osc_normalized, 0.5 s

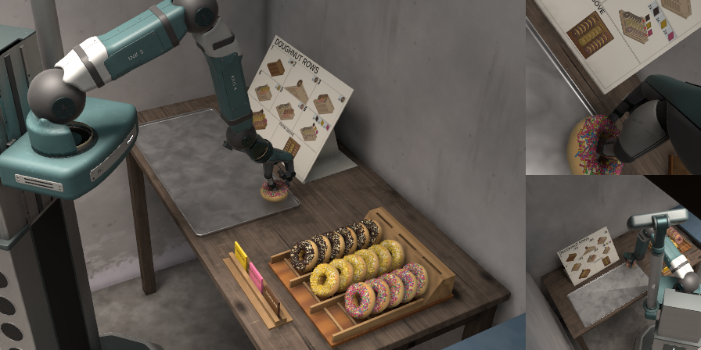R 433 400 826, 15 -3 -99, 56 83 6, 15, tips 16 25 124, 15 66 125, 7 43 71. Base. Camera 836 -1047 1903, -25 78 -57, 95 31 1

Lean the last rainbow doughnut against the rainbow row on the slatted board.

[0.244, -0.346, 0.300, 0.183, 0.073, -0.412, 1.00, 0.000, 0.008, -0.001, 0.002, -0.008, -0.003, 0.001, 0.004, -0.023, 0.000, 0.000, 0.000]
